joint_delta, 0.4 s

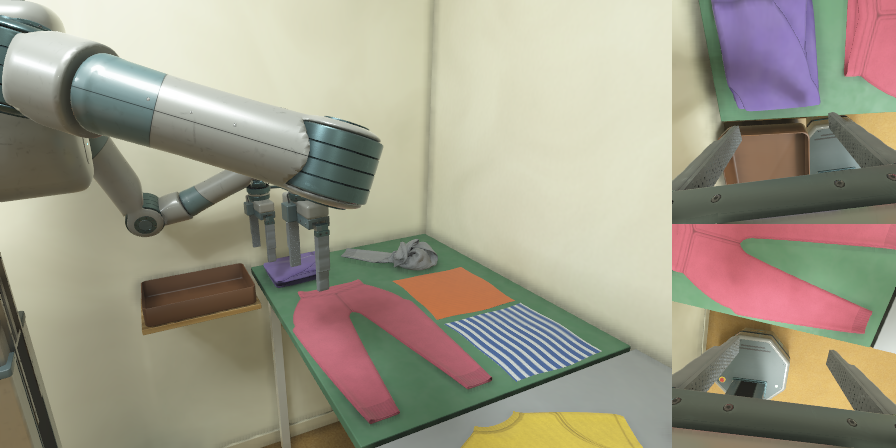R joints 70 41 -91 118 -110 85 -102, 494 -173 1003, 0 0 -100, 0 -100 0, 128. L joints 18 15 -13 100 20 -114 16, 541 266 890, 0 0 -100, 0 -100 0, 128. Torso joints 910. Base. Camera 142 -978 1414, 44 84 -33, 88 -47 -3

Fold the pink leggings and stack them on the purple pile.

R500502500506499501504500 L497501501507500497501500 B588460472
